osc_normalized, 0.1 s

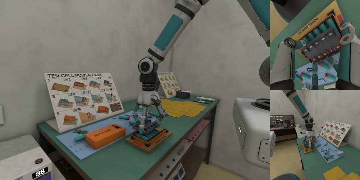R 476 -1 64, -4 -6 -100, 99 -13 -3, 77, tips 0 -46 147, 100 -32 139, 27 38 147, -27 38 146, -105 -35 136. Base. Camera 221 526 305, 53 -83 -16, -84 -54 3

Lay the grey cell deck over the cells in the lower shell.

[-0.031, 0.026, -0.011, 0.000, 0.000, 0.000, 0.22, 0.000, 0.000, 0.000, 0.000, 0.000, 0.000, 0.000, 0.000, 0.000, 0.000, 0.000, 0.000, 0.000, 0.000, 0.000, 0.000, 0.000, 0.000]
